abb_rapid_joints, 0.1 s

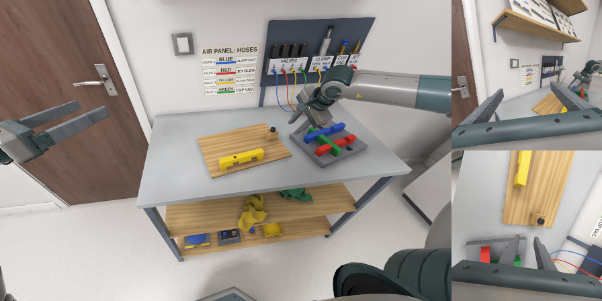R joints 106 73 -111 114 -108 65 -50, 613 -461 125, 43 -4 -90, 90 10 42, 38. L joints 28 30 6 132 -109 68 6, 600 188 334, 68 -73 -7, -71 -68 18, 128. Torso joints 655. Base. Camera 132 -25 582, 67 -20 -71, -29 -96 0
T_ROB_R: MoveAbsJ [105.7,73.0,-110.9,113.7,-107.6,65.4,-50.0], vmax, fine, tool0;
T_ROB_R: g_MoveTo 38.3;
T_ROB_L: MoveAbsJ [28.3,30.0,5.5,132.3,-108.9,67.7,5.7], vmax, fine, tool0;
T_ROB_L: g_MoveTo 128.0;
Set_torso [655.3];
Set_base [0.0,0.0,0.0];

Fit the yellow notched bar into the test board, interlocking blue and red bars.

T_ROB_R: MoveAbsJ [105.4,71.5,-110.3,113.3,-95.3,58.8,-51.1], vmax, fine, tool0;
T_ROB_R: g_MoveTo 40.6;
T_ROB_L: MoveAbsJ [28.6,30.1,5.5,132.3,-108.9,67.8,5.9], vmax, fine, tool0;
Set_torso [653.2];
Set_base [0.0,0.1,0.0];
